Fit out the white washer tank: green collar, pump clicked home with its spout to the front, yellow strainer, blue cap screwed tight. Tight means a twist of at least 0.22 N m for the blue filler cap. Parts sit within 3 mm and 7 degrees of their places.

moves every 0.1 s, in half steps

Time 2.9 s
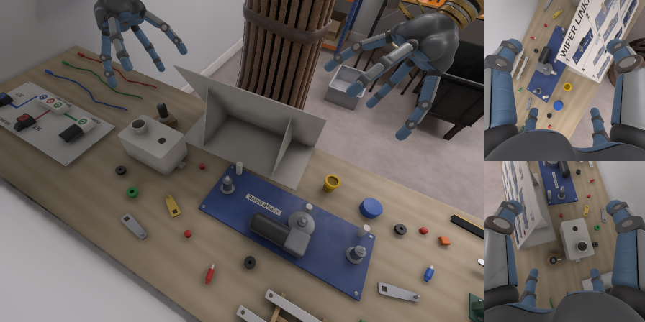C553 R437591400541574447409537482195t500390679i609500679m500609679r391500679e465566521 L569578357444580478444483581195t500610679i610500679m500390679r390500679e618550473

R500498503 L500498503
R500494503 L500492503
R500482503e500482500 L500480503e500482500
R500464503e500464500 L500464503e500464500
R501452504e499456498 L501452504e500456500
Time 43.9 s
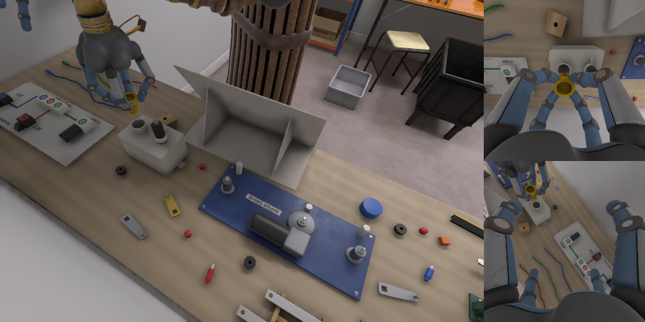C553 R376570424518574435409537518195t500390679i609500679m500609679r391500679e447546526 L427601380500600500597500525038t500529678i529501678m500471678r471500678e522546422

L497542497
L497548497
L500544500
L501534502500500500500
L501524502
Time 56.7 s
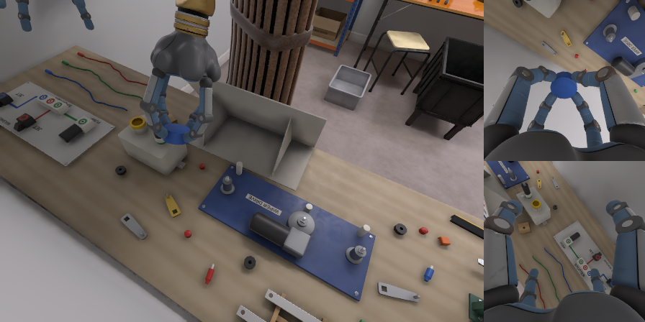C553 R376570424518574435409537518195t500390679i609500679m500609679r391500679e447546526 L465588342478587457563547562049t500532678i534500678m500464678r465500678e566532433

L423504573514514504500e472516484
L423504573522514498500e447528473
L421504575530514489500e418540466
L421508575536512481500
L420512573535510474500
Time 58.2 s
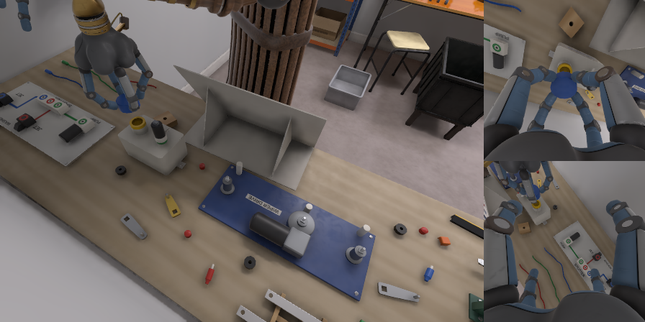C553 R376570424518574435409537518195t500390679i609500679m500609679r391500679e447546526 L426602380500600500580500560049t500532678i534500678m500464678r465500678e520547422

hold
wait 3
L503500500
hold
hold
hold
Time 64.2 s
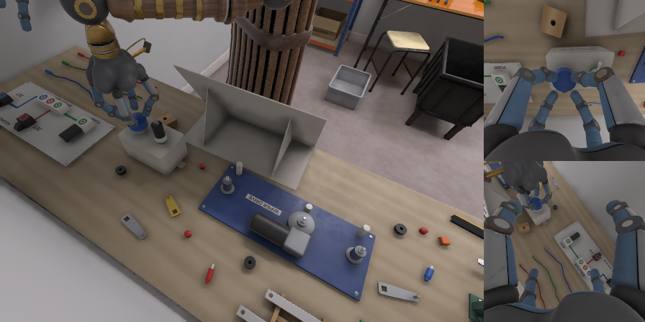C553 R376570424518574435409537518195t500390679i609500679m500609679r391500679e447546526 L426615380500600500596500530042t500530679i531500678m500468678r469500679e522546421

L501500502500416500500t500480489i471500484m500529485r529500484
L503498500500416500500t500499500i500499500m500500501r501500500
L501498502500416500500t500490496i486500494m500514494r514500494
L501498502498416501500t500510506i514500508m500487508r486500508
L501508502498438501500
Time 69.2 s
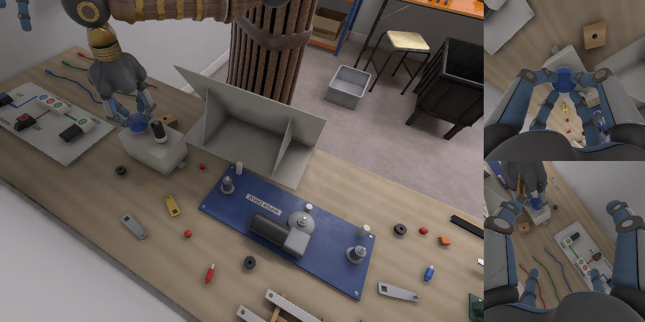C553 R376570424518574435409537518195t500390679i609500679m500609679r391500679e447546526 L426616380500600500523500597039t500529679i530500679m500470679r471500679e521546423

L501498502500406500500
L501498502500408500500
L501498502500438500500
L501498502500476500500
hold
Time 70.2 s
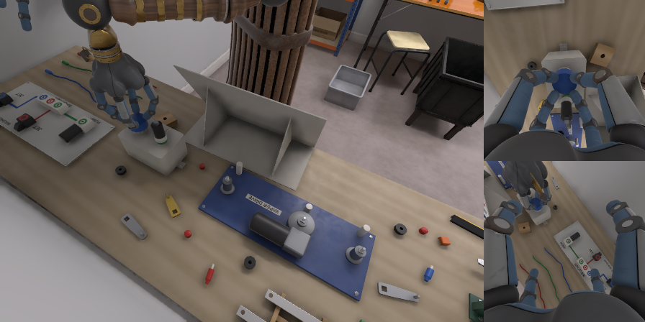C553 R376570424518574435409537518195t500390679i609500679m500609679r391500679e447546526 L426617380500600499481501598039t500529679i530500679m499470679r470500679e521546424

L501512502502592499500
L501512502502596499500m501501500
L503510500500596500500r502500499
L504510502500596500500r502499499
L504510502500598500500i499500500
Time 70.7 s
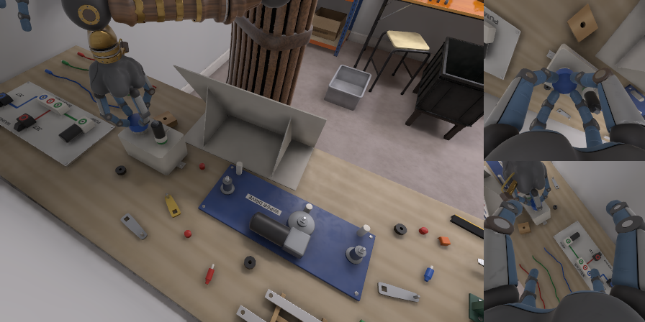C553 R376570424518574435409537518195t500390679i609500679m500609679r391500679e447546526 L426617380500600500572500570039t500529679i530500679m499471679r470501679e521546423

L504510502500596500500
L504510502500596500500
L503510500500596500500m502501500r503498500e503500485
L503510500499596498500
L503510500499596498500
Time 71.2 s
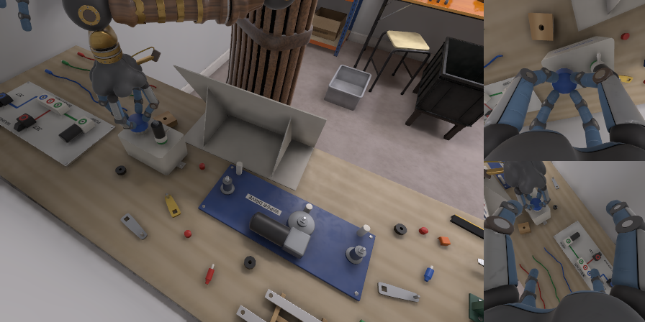C553 R376570424518574435409537518195t500390679i609500679m500609679r391500679e447546526 L426618380500600500599500486039t500530679i530500679m500471679r470501679e522546420

L503510500500596500500r503498499
L503510503500596500500
L503510503499596498500
L503510500499598498500i498499500
L503510500500598500500t500499499
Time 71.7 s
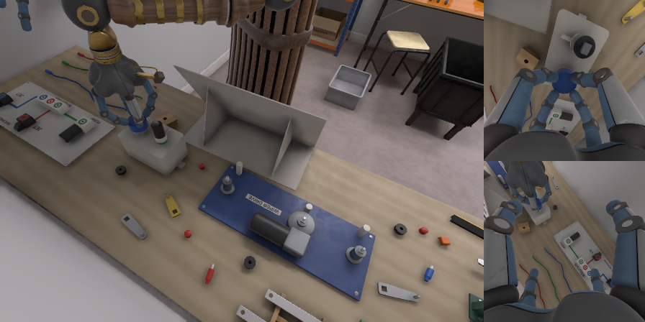C553 R376570424518574435409537518195t500390679i609500679m500609679r391500679e447546526 L426618380500600500549500413039t500530679i530500679m501470679r470500679e523546418

L503510500500596500500i497499499m500501500
L503510500500596500500
L503510500498596501500
L501510502498598501500r503498499e509498480
L503510500498600501500i496500499
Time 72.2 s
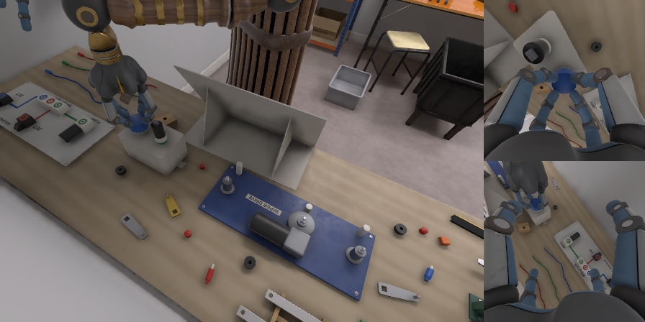C553 R376570424518574435409537518195t500390679i609500679m500609679r391500679e447546526 L426618380500600500460500408039t500529678i531499679m500470679r471500679e524546414

L503510500500600500500t500500501
L503508500500594500500
L503500500498558501500i495500499m500502499
L503490500498514501500
L501490502498462501500
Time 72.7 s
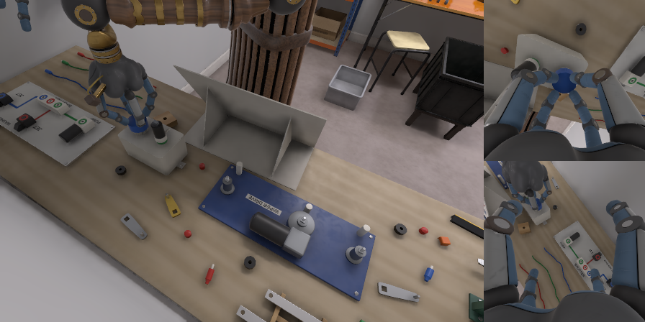C553 R376570424518574435409537518195t500390679i609500679m500609679r391500679e447546526 L426617380500600500422500437038t500529679i528499679m500471679r472498678e526545411

L501494502498420501500i497501499r503500499
L503498503500404500500i502501500m500500501r499501500
L501498502500402500500m500499501
L500498503500402500500r498501501
L501500502500404500500
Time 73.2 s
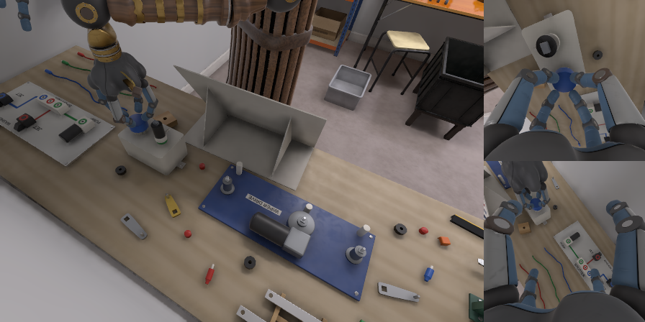C553 R376570424518574435409537518195t500390679i609500679m500609679r391500679e447546526 L426617380500600500502500400038t500529679i528500678m500471679r471499679e524546416

L501500502500406500500
L501498502500406500500
L501498502500406500500
L501500502500406500500
L501500502500406500500
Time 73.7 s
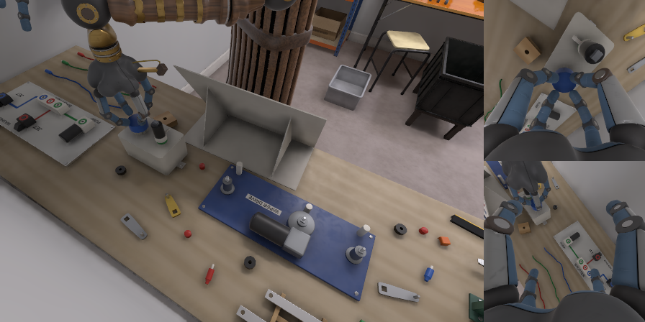C553 R376570424518574435409537518195t500390679i609500679m500609679r391500679e447546526 L426617380500600500581500441038t500529679i529500678m500471679r471500679e523546419

L501498502500406500500
L501498502500406500500
L501500502500406500500
L503500503500406500500
L503498503500406500500e498500501
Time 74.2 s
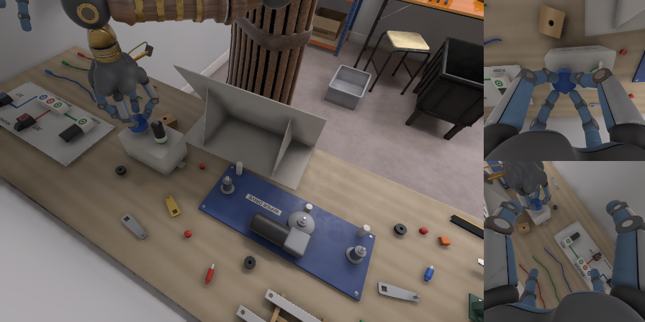C553 R376570424518574435409537518195t500390679i609500679m500609679r391500679e447546526 L426617380500600500596500527038t500529679i529500678m500471679r471500679e522547421

L501498502500406500500
L503500500500406500500
L503500500500406500500
L501500502498406501500
L501498502498404501500
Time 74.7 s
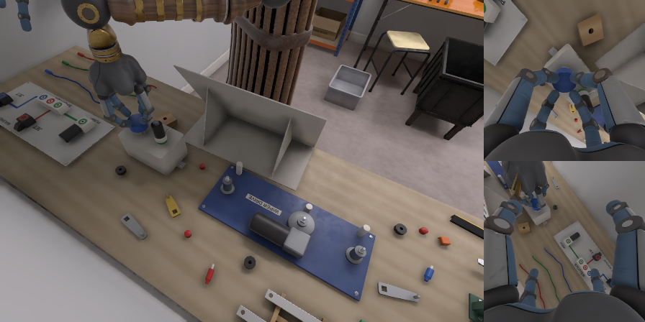C553 R376570424518574435409537518195t500390679i609500679m500609679r391500679e447546526 L426617380500600499537500593038t500529679i529500678m500471679r471500679e521547423

L501498502501406502500
L501498502501406502500
L501500502500412500500
L501498502500446500500
L501498502
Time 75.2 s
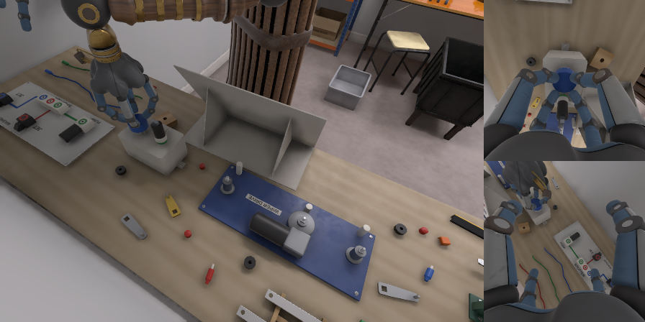C553 R376570424518574435409537518195t500390679i609500679m500609679r391500679e447546526 L426617380500600500468500595038t500529679i529500678m500471679r471500679e520547425

hold
hold
L501510502
L501518502500506500500
L501514502500540500500
L503514503500576500500i501500501
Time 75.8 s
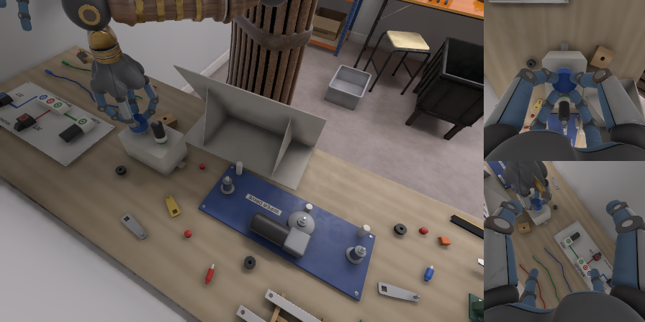C553 R376570425518574435409537518195t500390679i609500679m500609679r391500679e447546526 L426617380500600500481500598038t500529679i529500678m499471679r471501679e520547424

L501514502500594500500i501500501
L501514502500596500500
L501514502503596500500
L503514500503596500500
L503514500500596500500i501501502r501498501e507498486
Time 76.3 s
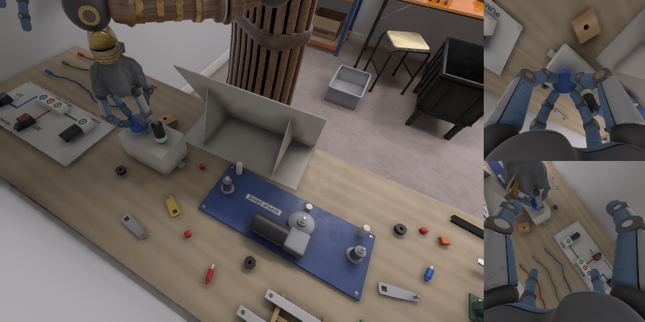C553 R376570424518574435409537518195t500390679i609500679m500609679r391500679e447546526 L426618380500600500565500576039t500529679i529500678m500470679r470501678e521547423

L504514502500596500500r501497501
L504514502500596500500
L503514500500596500500
L503514500500596500500i502501502
L503514500500596500500i502500502r501496501
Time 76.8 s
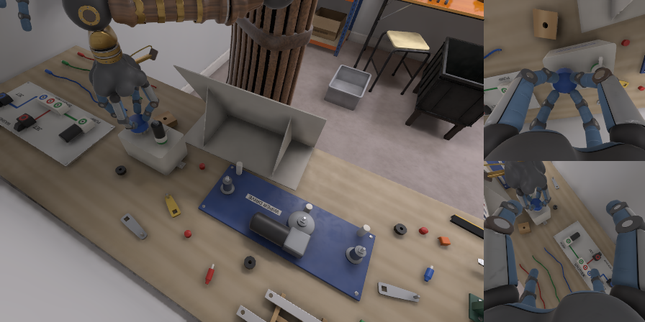C553 R376570424518574435409537518195t500390679i609500679m500609679r391500679e447546526 L426618380500600500600500495039t500529679i529501679m500470679r470502679e522546420

L503514500500596500500
L503516500499596498500r501495501
L503514500499596498500r501496500
L503512500500598500500t500501500i501500500
L503512500500598500500r501499499
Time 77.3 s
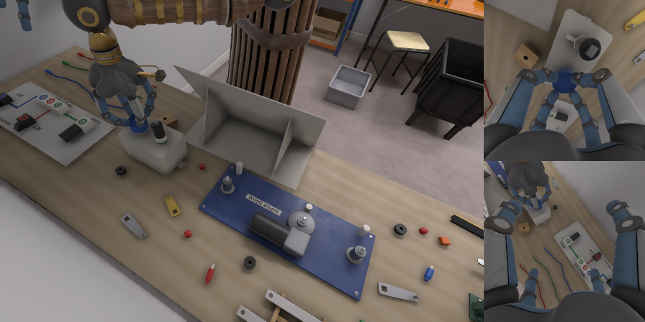C553 R376570424518574435409537518195t500390679i609500679m500609679r391500679e447546526 L426618380500600500557500418038t500528679i530500680m501470679r471498679e523546418

L504512502500596500500i500499500
L503510500500596500500t500502501m499501499e507498484
L503510500500596500500i499500500e508498481
L503510500500598500500i499500500r501500500
L503510500500600500500
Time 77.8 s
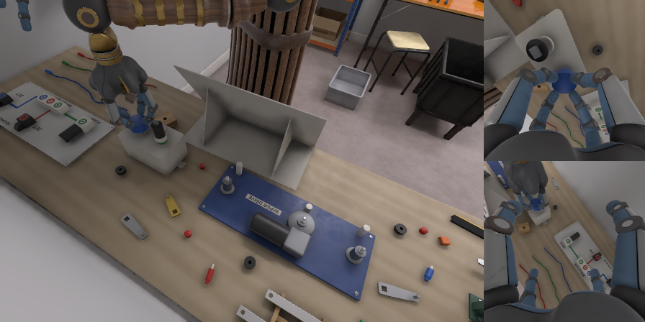C553 R376570424518574435409537518195t500390679i609500679m500609679r391500679e447546526 L426619380500600500478500402038t500528678i531500679m500470679r471499679e524546414

L503510500500600500500r500501500
L503508500500594500500t500503501i498500500
L503498500500558500500i498501500
L501490502500520500500m500502500
L500490500m500501500
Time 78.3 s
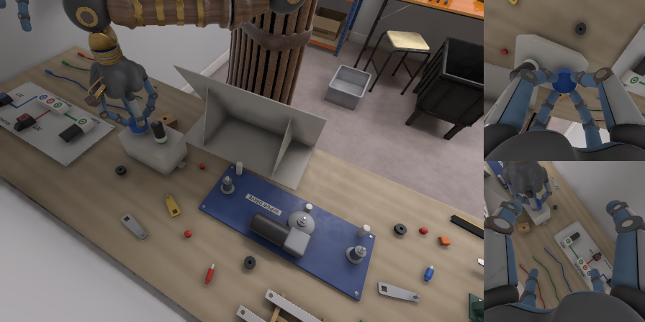C553 R376570424518574435409537518195t500390679i609500679m500609679r391500679e447546526 L426618380500600500418500442040t500531679i530500679m500471679r470500679e525545411

Lt500499500
Lm500499500
Li500500499
L503498503500494500500t500502499i503500499m500497500r497500500
L501498502500458500500t500508500i509500500m500491500r492500500
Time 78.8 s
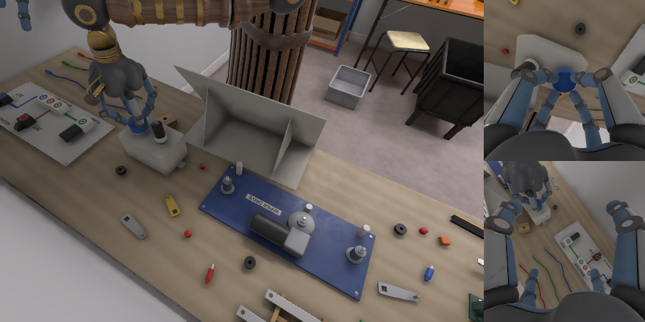C553 R376570424518574435409537518195t500390679i609500679m500609679r391500679e447546526 L426617380500600500419500441040t500530679i529500678m500470679r470500679e525545411

L501498502498420501500t500512500i513500500m500488500r488500500
L501498502498404501500
L501498502501400502500i506500500
L501500502501402502500i504499501
L501500502500404500500
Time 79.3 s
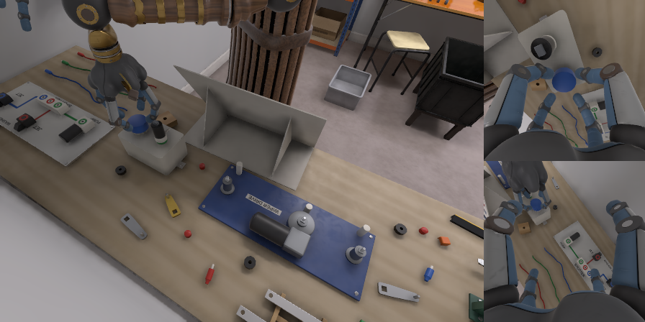C553 R376570424518574435409537518195t500390679i609500679m500609679r391500679e447546526 L426617380499600500493500400064t500542679i542500679m500459679r458500679e524546416

L501498502500406500500
L501498502500406500500
L501504502500424500500
L501514502500462500500
L503520503
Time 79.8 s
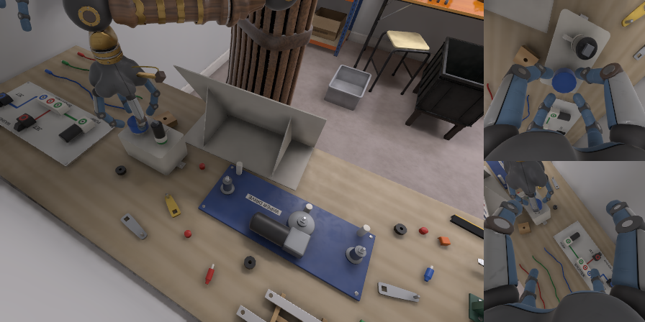C553 R376570424518574435409537518195t500390679i609500679m500609679r391500679e447546526 L426619380500600500561500421064t500542679i542500679m500458679r458500679e523546418

L501520502
L501514502
L501506502500500500500
hold
hold
Lt500498500i497500500m500502500r502500500
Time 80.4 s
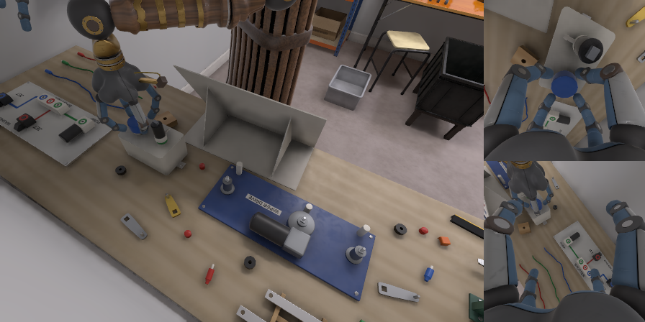C553 R376570424518574435409537518195t500390679i609500679m500609679r391500679e447546526 L426622380500600500561500421064t500542679i542500679m500458679r458500679e523546419

Lt500495500i495500500m500504500r505500500
Lt500495500i495500500m500504500
Lt500495500i495500500m500505500r505500500
L501498502t500495500i495500500m500505500r505500500
Lt500495500i494500500m500505500r505500500
